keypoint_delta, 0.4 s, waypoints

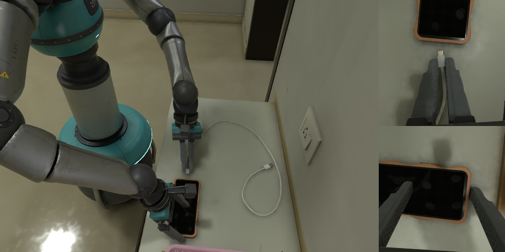R -16 694 332, 37 93 7, -9 11 -99, 80. L -5 693 502, 2 91 -42, -100 -1 -8, 10. Camera 714, 0 72 70, 100 0 0

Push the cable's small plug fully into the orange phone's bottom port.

R500509502496505495496500494 L503503498507498498488498496
